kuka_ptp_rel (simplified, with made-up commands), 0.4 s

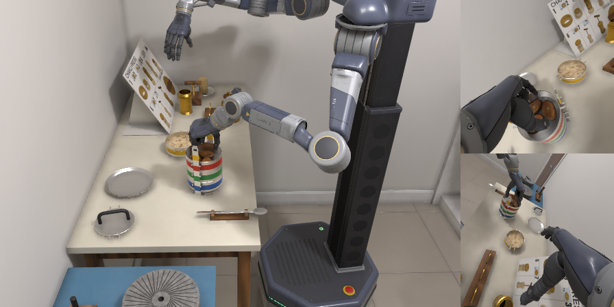R joints 62 78 -71 72 104 -84 -57, 525 -318 321, 0 1 -100, 42 91 0, 96, tips 13 -27 114, 21 121 114, 4 122 116, -13 122 113, -28 116 93. L joints 54 45 -94 100 38 -51 31, 488 65 151, -1 -24 -97, -93 37 -8, 41, tips 15 -8 125, 15 -84 125, 7 -44 70, -10 -42 61, -22 -40 55. Torso joints 696. Base. Camera 552 1210 883, -11 -82 -56, -99 13 -1

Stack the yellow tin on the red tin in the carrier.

R: PTP_REL {A1 0.02, A2 -0.16, A3 -0.10, A4 0.00, A5 -0.10, A6 0.11, A7 -0.10}
L: PTP_REL {A1 -0.46, A2 1.65, A3 0.76, A4 1.46, A5 0.98, A6 -1.41, A7 1.21}
L: GRIP(40.1)
L: SET_middle({middle_x 0.0, middle_y 1.3, middle_z 1.9})
L: SET_ring({ring_x 0.1, ring_y 0.2, ring_z 1.7})
L: SET_little({little_x -0.5, little_y -0.3, little_z 3.1})
SET_torso({t1 1.5})
